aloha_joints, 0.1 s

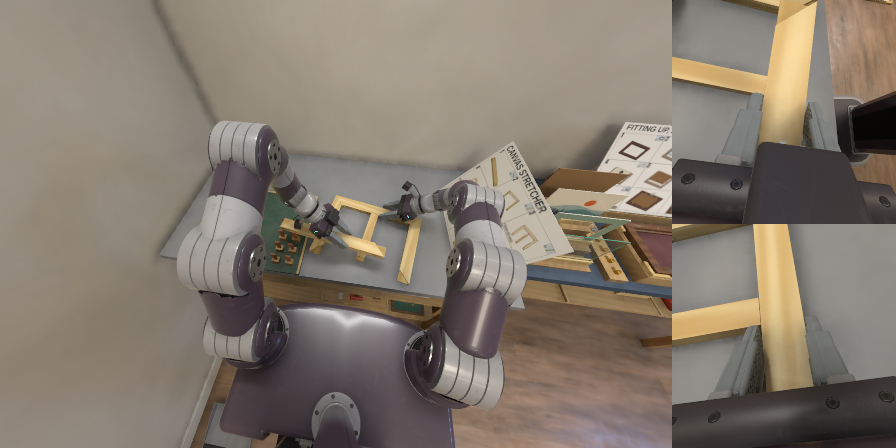R joints 9 57 29 56 -116 -58 -134, 578 -102 24, 16 75 -64, 98 -20 0, 40. L joints 1 24 29 105 -119 -53 28, 378 37 114, -13 -70 -71, -98 18 1, 40. Torso joints 736. Base. Camera 14 11 740, 55 8 -83, 15 -99 0
[0.009, 0.421, 0.507, 1.836, -2.079, -0.919, 0.484, 0.42, 0.165, 0.998, 0.504, 0.981, -2.020, -1.014, -2.341, 0.42, 0.736, 0.000, 0.000, 0.000]

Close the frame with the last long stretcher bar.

[-0.137, 0.320, 0.580, 1.952, -1.909, -0.846, 0.405, 0.32, 0.166, 0.999, 0.503, 0.981, -2.020, -1.015, -2.341, 0.31, 0.736, 0.000, 0.000, 0.000]
